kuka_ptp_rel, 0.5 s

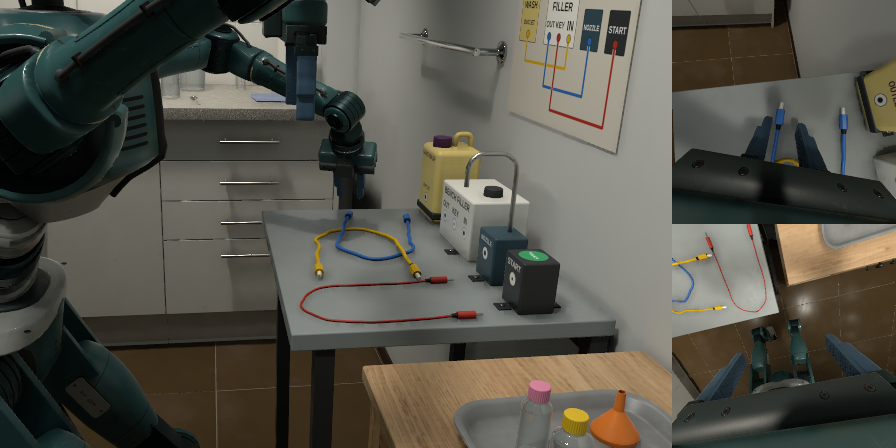R joints 126 36 -90 112 -54 98 -101, 336 -107 328, 0 0 -100, 0 -100 0, 110. L joints 100 56 -117 95 64 -81 114, 512 417 70, 18 47 -86, 93 -36 0, 33. Torso joints 371. Base. Camera 229 -967 452, 17 94 -31, 98 -17 4

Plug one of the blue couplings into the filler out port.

L: PTP_REL {A1 -0.54, A2 0.06, A3 -0.02, A4 -0.65, A5 -0.22, A6 -0.21, A7 1.14}
